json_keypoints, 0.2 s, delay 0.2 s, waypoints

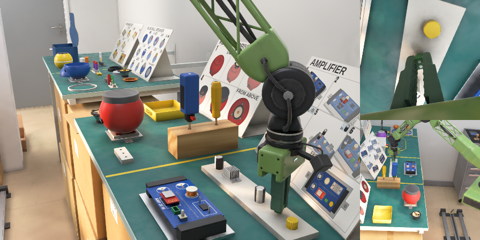R 1011 -48 942, 0 0 -100, -44 -90 0, 11. Base. Camera 967 -709 1333, -21 93 -31, 98 22 -1
{"arm": {"points": [1011.0, -48.2, 1061.9, 1017.6, -34.6, 941.9, 1004.2, -62.3, 942.0]}, "base": [0.0, 0.0, 0.000]}

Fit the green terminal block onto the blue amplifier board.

{"arm": {"points": [971.8, -56.8, 1101.9, 977.3, -48.3, 981.9, 966.3, -66.1, 981.9]}, "base": [0.0, 0.1, 0.000]}
